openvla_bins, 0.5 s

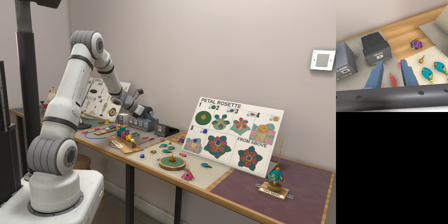R -95 35 1324, 67 50 55, 51 22 -83, 33. Base. Camera 475, 5 -97 -23

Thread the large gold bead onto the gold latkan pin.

53 124 189 130 96 121 77 128 128 128
